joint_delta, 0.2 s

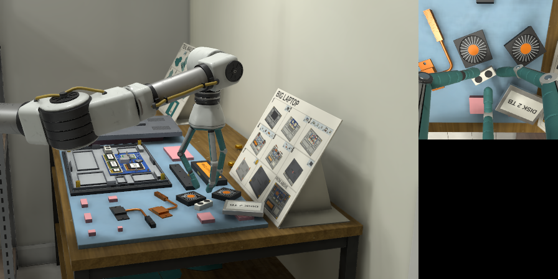R joints 112 53 -83 69 -90 103 -132, 680 -362 65, 0 1 -100, 85 -52 0, 30, tips 0 -22 199, 19 10 199, -18 10 199. Torso joints 162. Base. Camera 255 -1649 553, 31 91 -27, 95 -32 1

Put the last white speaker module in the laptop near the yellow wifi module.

R500501499497497498496501t500500500i500500500m500500500 B500500500
